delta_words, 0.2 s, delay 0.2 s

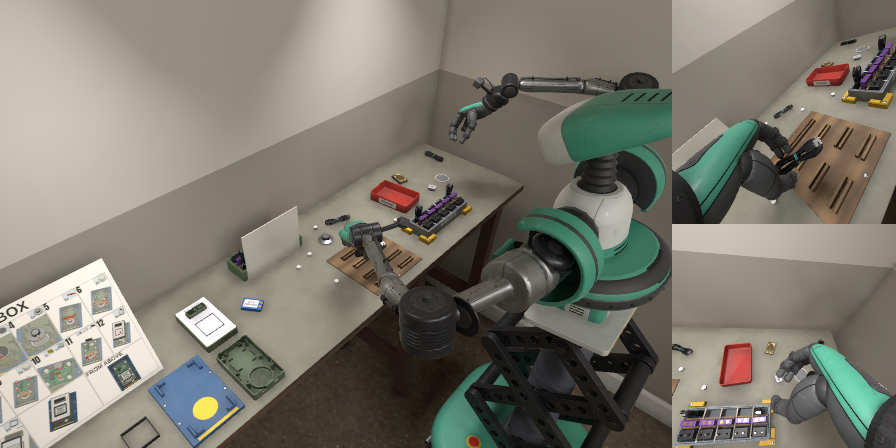R 397 726 1369, -33 87 -35, -41 20 89, 27, tips 15 26 124, 24 68 125, 6 69 125, -10 40 65, -21 39 59. L 72 859 971, 12 97 20, 31 15 -94, 27, tips 15 -26 124, 24 -68 125, 6 -68 125, -10 -43 56, -22 -42 51. Base. Camera 964, 0 62 78, 100 0 0

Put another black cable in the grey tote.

R left 70 up 32 away 4 tipnear 12 cw 16 tipleft 9 close 8t500506499i500495499m500496499r500500499l500500499 L right 48 up 24 away 96 tipaway 15 ccw 12 tipright 7 close 15t501483495i499508498m499508497r500500500l501501501 B500500500
